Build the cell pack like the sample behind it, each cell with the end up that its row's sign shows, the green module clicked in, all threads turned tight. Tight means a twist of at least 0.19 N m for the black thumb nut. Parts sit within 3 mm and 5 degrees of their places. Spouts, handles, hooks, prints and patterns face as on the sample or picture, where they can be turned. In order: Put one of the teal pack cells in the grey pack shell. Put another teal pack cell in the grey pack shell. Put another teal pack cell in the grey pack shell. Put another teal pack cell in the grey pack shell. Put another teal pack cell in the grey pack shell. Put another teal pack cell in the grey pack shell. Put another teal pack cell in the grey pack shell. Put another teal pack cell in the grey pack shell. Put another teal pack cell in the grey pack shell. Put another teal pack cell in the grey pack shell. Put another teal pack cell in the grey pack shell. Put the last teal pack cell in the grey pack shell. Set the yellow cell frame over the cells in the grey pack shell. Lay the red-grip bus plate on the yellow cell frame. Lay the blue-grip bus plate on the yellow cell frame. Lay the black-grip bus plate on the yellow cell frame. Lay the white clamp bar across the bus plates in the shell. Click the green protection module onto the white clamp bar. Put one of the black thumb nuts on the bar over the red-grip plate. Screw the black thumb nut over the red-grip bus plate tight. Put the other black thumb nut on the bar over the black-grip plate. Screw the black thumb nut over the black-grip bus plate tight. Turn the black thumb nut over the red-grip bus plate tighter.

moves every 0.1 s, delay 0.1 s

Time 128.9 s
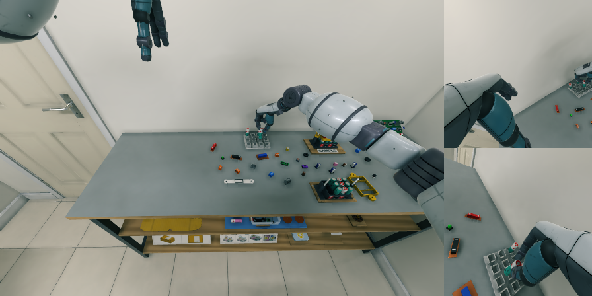C544 R556625420501600501439500579003t522541653i524574654m509554581e629573301 L458519367500600500500500400119t521514652i530370654m506370654e369531309

R538495456499512500500t502516495m500501499
R537495457499512500500
R537496457499511500500e536484455
R538496457499511500500
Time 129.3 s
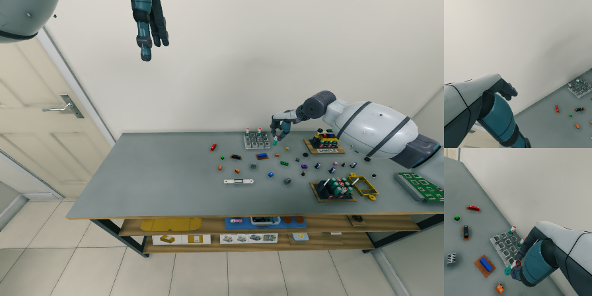C544 R571623401500600501454499589003t522542653i524575654m509555579e646570283 L458519367500600500500500400119t521514652i530370654m506370654e369531309

R538495456499512500500
R538496456499512500500
R537495457499511500500
R537495457499511501500
